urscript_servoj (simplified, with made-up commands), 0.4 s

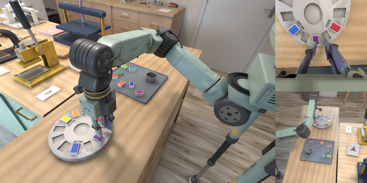R joints 15 113 -76 98 -65 99 93, 594 301 65, 0 0 -100, -8 -100 0, 27. Torso joints 569. Base. Camera 382 518 466, 32 -69 -64, -89 -46 5
servoj([0.2597, 1.9752, -1.3274, 1.7121, -1.1296, 1.7338, 1.6165])
rq_move(198)
set_torso([0.569])
set_base([0.000, 0.000, 0.0000])

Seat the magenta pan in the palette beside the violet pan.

servoj([0.5546, 1.9964, -1.2507, 1.8899, -1.0653, 1.7093, 1.8649])
rq_move(162)
set_base([0.000, 0.000, -0.0001])
